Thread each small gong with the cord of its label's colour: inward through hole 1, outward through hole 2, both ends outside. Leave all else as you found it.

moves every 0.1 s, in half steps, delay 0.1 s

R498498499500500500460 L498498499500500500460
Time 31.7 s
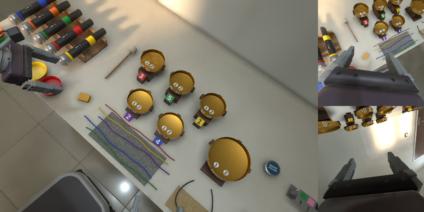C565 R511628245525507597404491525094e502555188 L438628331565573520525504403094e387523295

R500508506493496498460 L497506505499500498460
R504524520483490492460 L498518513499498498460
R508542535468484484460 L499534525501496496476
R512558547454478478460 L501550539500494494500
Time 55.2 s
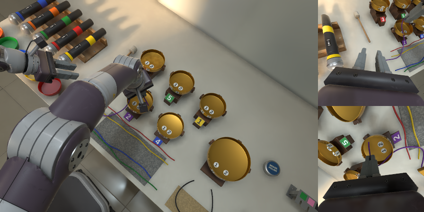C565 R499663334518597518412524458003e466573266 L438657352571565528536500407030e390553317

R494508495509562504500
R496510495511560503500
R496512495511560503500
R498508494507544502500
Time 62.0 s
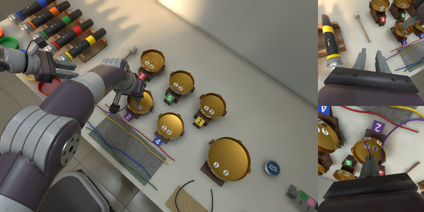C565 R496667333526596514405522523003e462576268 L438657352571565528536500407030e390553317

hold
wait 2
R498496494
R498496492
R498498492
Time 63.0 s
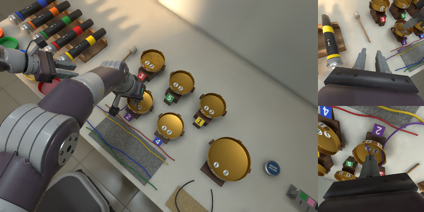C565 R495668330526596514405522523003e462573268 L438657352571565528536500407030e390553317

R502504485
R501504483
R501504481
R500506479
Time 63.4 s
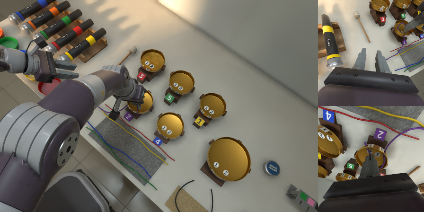C565 R496669328526596514405522523003e462571267 L438657352571565528536500407030e390553317

R499506482
R500502487
R501502489
hold
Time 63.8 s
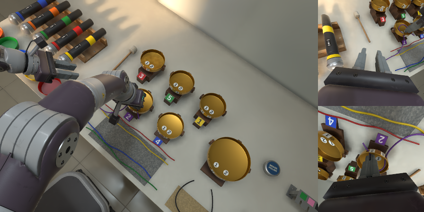C565 R496670325526596514405522523003e463569267 L438657352571565528536500407030e390553317

hold
hold
R499498496500500500510
hold
hold
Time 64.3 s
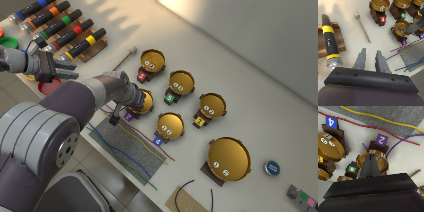C565 R496670324526596513405522523013e463569267 L438657352571565528536500407030e390553317

hold
R501494498
R499490496
R498484494503498503500
R498478492509496510500
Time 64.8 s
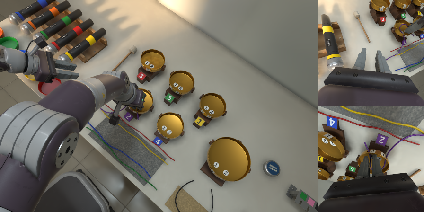C565 R496669324526596513405522523013e463568267 L438657352571565528536500407030e390553317

R499480488516492518500
R499484484522488525500
R501486481525486530500
R503488480525488530500
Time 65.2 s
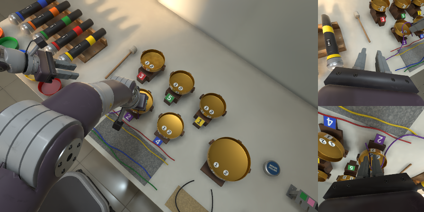C565 R495666322513596525402508519013e468561263 L438657352571564528536500407030e390553317

R503488482527488528500
R500490487521490523500
R500490492515492514500
R500494494509496508500
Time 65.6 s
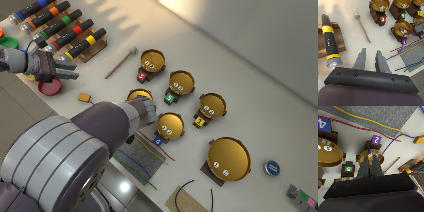C565 R496664319492591542402487511013e477558257 L438657352571564528536500407030e390554317

hold
hold
hold
R498504492500502500500
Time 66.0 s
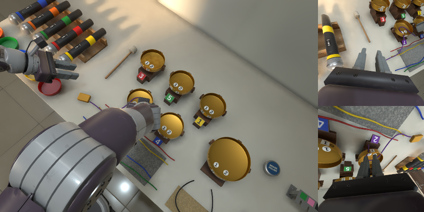C565 R496663319488589545402483509013e478558255 L438657352571565528536500407030e390553317

R495510485500508500500
R493518477502512501500
R492526473502514501500
R495528483500512500500
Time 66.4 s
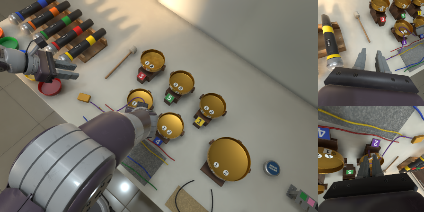C565 R495667315491588546403482515013e478558255 L438657352571565528536500407030e390553317

R498526494
R496522501500502500500
R497522505
R499516504
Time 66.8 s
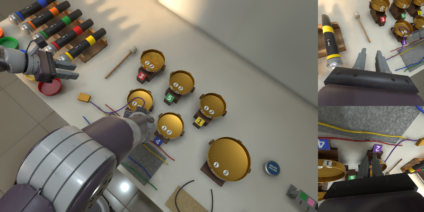C565 R494673315493588546403482519013e478564256 L438657352571565528536500407030e390553317

R499508502
hold
hold
hold
R499500498500500500487
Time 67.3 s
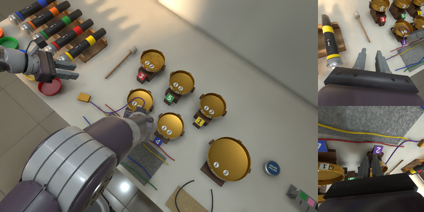C565 R494675316493588546403482519013e478565256 L438657352571565528536500407030e390553317

hold
hold
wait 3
R500498494
R499500490
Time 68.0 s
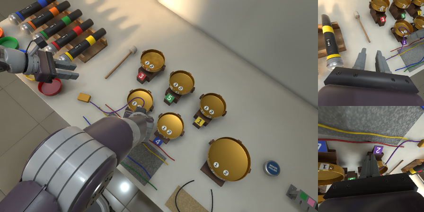C565 R494675315493588546403482519003e478565256 L438657352571565528536500407030e390554317

R496500480498500501500
R495500470496500499500
R494504458491500498500
R492504450489500497500
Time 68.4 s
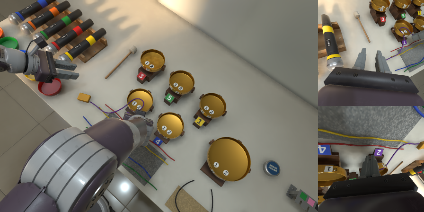C565 R494675311493589544403483519003e478563255 L438657352571565528536500407030e390553317

R491504448487500498500
R493504454487500498500
R496504464489500499500
R497502474494500500500
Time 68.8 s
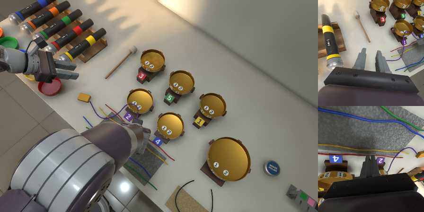C565 R492676302495593537403486521003e478560254 L438657352571564528536500407030e390554317

R498500486
R498500492
hold
hold
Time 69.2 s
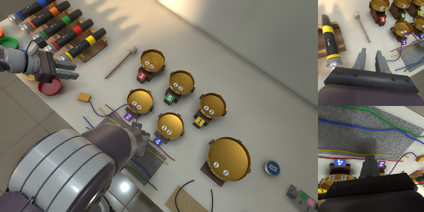C565 R492677299495594534403487521003e478560254 L438657352571565528536500407030e390554317

hold
hold
hold
R499500498
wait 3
R499498498499500498510 L500490487500498500500
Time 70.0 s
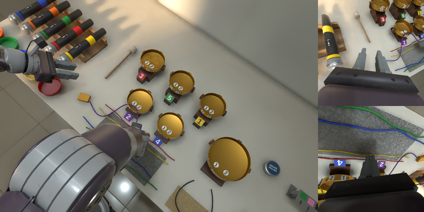C565 R492677299495594534403487521003e478560254 L438657352571565528536500407030e390554317

R499496498 L502478472500496500500
R498490494 L505464455500492500500
R500480492 L508454441500490500500
R499466488498498499500 L508460448502490499500
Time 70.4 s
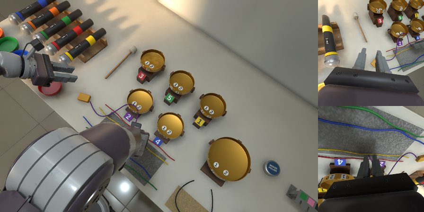C565 R492676299495594534403488521013e477559254 L439652346570565531541500409030e391549313

R497460484495492497500 L504472465
R494470481488474489500 L501486483499498498500
R488484474480458481500
R484494473473450479500
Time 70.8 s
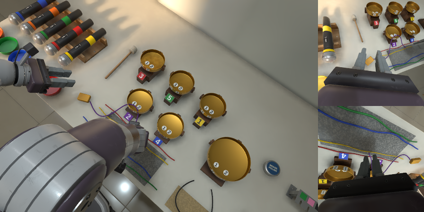C565 R491669295497596527401494509013e476552253 L440647339569564534544500410030e393543306

R484500473471448479500 L499498498500500500500
R485502471471448479500 L499498498
R487500470469446478500
R489498470465446475500
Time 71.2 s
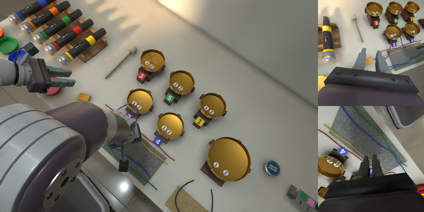C565 R488669290505600507405507470013e471549257 L440647339569564534544500410030e393543306

R494498473466448468500
R495496474462448463500
R495494476459448460500
R495494476458452462500
